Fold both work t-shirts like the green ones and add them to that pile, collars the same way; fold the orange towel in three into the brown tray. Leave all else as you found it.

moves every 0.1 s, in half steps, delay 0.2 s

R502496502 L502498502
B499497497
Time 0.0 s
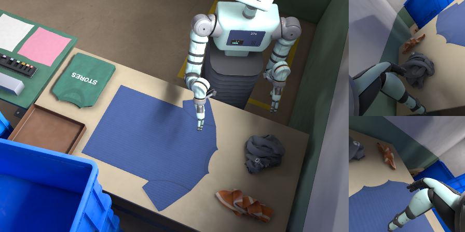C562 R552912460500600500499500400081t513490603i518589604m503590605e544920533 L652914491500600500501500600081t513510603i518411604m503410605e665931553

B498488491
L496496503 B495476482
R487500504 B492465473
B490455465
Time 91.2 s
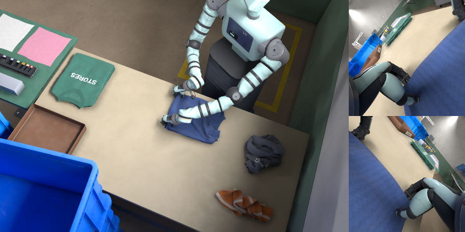C562 R526965530500600500402500521024t512514605i518552606m503549606e549927600 L512966482500600500596500471030t512491604i518447605m504450605e599899493

Ri500494499m500493499 L504504500i500505500m500506499
Ri500494499m500493499 Li500506500m500506499
Ri500496500 L504504500i500506499m500506499
R500500502i500496500 Li500506499m500506499
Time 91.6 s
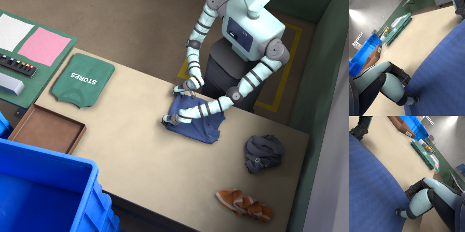C562 R526966530500600500402500521016t512514605i518544605m503542606e549927600 L512966482500600500596500471025t512491604i518452606m504455606e599899494

Ri500496499 Li500506499m500506499
Ri500495498
R502502502t501518497i499493497m501494497 Li500505499
Rt502529492i498488494m501491495 Lt500495500i500503499m500501499
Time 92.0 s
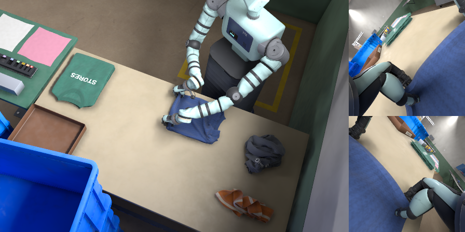C562 R526965530500600500402500521014t512514605i518541605m503540606e549927600 L511966482500600500596500471021t512491604i518457605m504459606e599899493

Rt504536487i497483491m501489493 Lt501483498i499507497m500505497
Lt502472495i498513494m501508496
R500502500i498483491 Lt503464491i497517491m501511494
Rt503530489 Li498517491m501511495
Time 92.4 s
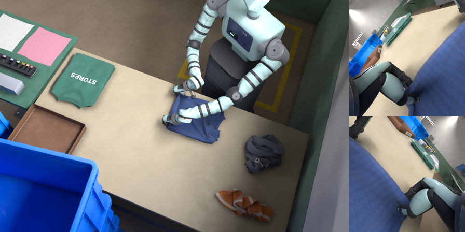C562 R526965530500600500402500521004t513522604i517539604m504539605e549927600 L512966482500600500596500471015t512489604i518461604m503461605e599899493

Rt503530488i498482490 Lt503469490i498517490
R500504502i497481490 Lt503468489i497519489m500511494
hold
R502502502t504531487i497481489 L504504500
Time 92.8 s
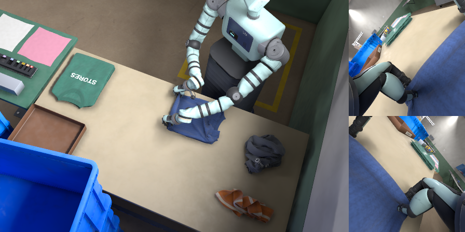C562 R526966530500600500402500521004t512523604i518539605m504539606e549927600 L512966482500600500596500471008t513482604i517462604m503462606e599899493

Ri497481489 Lt503467488
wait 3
L504502500
hold
L504504500
